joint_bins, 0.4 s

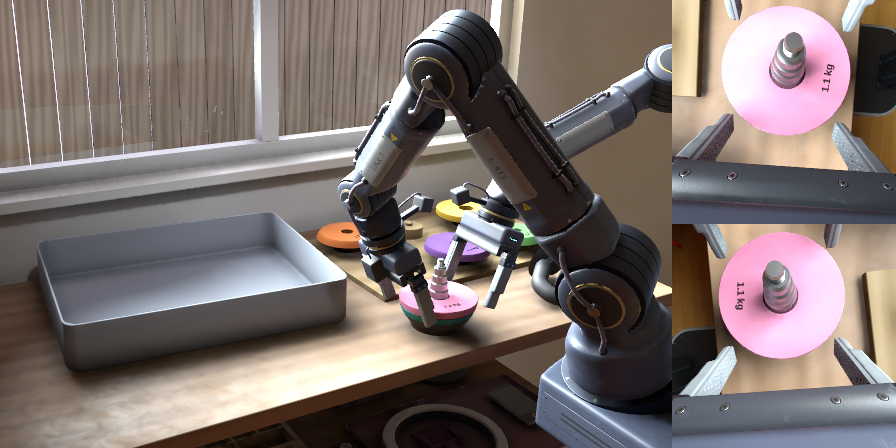R joints -9 60 42 97 -53 44 -15, 402 144 56, -1 37 -93, 100 0 -1, 108. L joints 29 25 12 110 -4 47 -106, 401 268 53, -1 -37 -93, -100 0 1, 108. Torso joints 468. Base. Camera -602 972 629, 82 -46 -34, -49 -87 2

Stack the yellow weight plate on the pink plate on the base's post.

147 113 148 120 142 154 110 157 119 115 132 107 131 161 139 251 129 128 128 128
